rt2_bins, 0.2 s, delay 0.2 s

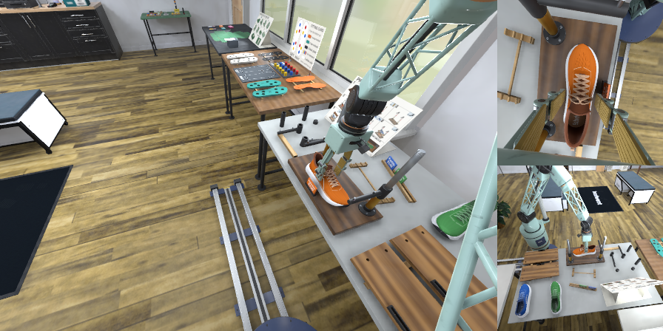R 666 291 114, 0 0 -100, -82 58 0, 79. Base. Head 37 48. Camera 43 258 731, 53 41 -74, 61 -80 0

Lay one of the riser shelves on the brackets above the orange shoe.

0 129 128 147 128 128 128 140 128 128 128 128 128
